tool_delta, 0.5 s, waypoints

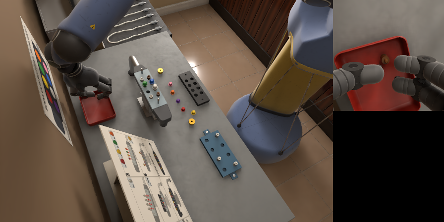R -229 722 484, 15 98 15, 98 -17 11, 11, tips 0 -17 158, 15 16 160, -15 16 160. Base. Camera 769, 5 86 50, 100 -6 0

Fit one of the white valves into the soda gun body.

R499586424499499507501t500500500i500500500m500500500 B500500500
